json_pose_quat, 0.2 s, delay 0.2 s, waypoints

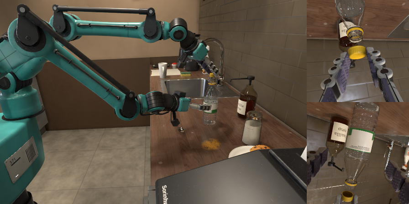R 845 127 126, 76 57 -29, -60 80 0, 100. L 911 180 255, 64 30 -71, -43 90 0, 30. Camera 643 -646 447, 0 93 -36, 100 -2 -4
{"right": {"position": [0.845, 0.127, 0.126], "rotation": [0.565, -0.256, 0.762, 0.187], "gripper": 0.100}, "left": {"position": [0.911, 0.180, 0.255], "rotation": [0.371, -0.205, 0.902, 0.084], "gripper": 0.030}}

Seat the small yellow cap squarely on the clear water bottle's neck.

{"right": {"position": [0.904, 0.175, 0.104]}, "left": {"rotation": [0.373, -0.199, 0.902, 0.084], "gripper": 0.001}}
